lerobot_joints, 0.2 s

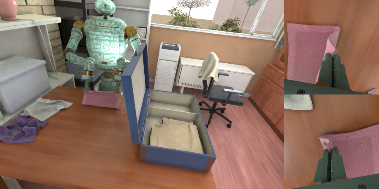R joints 60 6 -68 75 65 -105 7, 556 -23 97, 36 -6 -93, -93 5 -36, 4. L joints 43 29 -36 94 72 -105 -27, 563 215 126, 36 -11 -93, 93 -5 36, 3. Torso joints 360. Base. Camera 1522 432 709, -85 -2 -52, -8 99 9
{"right_j1.pos": 60.3, "right_j2.pos": 6.3, "right_j3.pos": -68.4, "right_j4.pos": 75.0, "right_j5.pos": 65.0, "right_j6.pos": -105.4, "right_j7.pos": 6.8, "right_grip.pos": 4, "left_j1.pos": 43.1, "left_j2.pos": 29.3, "left_j3.pos": -35.8, "left_j4.pos": 93.5, "left_j5.pos": 71.5, "left_j6.pos": -104.8, "left_j7.pos": -27.3, "left_grip.pos": 3, "t1.pos": 360.0, "forward.pos": 0.0, "left.pos": 0.0, "turn_left.pos": 0.0}

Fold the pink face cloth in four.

{"right_j1.pos": 57.9, "right_j2.pos": 7.7, "right_j3.pos": -70.1, "right_j4.pos": 78.7, "right_j5.pos": 61.7, "right_j6.pos": -104.8, "right_j7.pos": 9.5, "right_grip.pos": 1, "left_j1.pos": 37.9, "left_j2.pos": 31.6, "left_j3.pos": -35.4, "left_j4.pos": 98.0, "left_j5.pos": 67.2, "left_j6.pos": -99.6, "left_j7.pos": -28.1, "left_grip.pos": 5, "t1.pos": 360.1, "forward.pos": 0.1, "left.pos": -0.1, "turn_left.pos": 0.0}
